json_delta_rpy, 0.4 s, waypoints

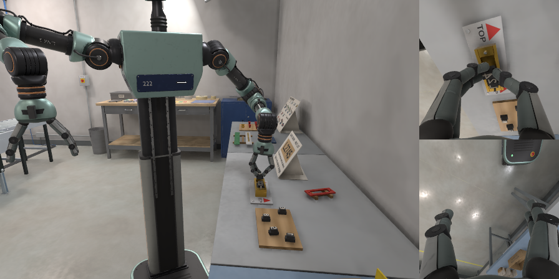R 383 -403 319, 0 0 -100, 0 100 0, 126, tips 0 -75 146, 12 74 147, -12 74 147. L 268 369 86, -4 -5 -100, 71 71 -6, 10, tips 0 14 145, 12 -8 144, -12 -18 147. Base. Camera 1158 -240 534, -89 37 -27, 38 92 -1

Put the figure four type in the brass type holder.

{"right": {"position": {"x": 0.2, "y": -0.2, "z": -0.1}, "rotation": {"roll": 0.0, "pitch": -0.1, "yaw": 0.0}}, "left": {"position": {"x": -0.1, "y": 1.5, "z": -0.9}, "rotation": {"roll": -1.0, "pitch": -0.1, "yaw": -0.7}, "grip": 0.00, "thumb": {"thumb_x": 0.0, "thumb_y": -5.7, "thumb_z": -2.1}, "index": {"index_x": 0.0, "index_y": 0.1, "index_z": 0.0}, "middle": {"middle_x": 0.0, "middle_y": 11.0, "middle_z": -4.0}}}
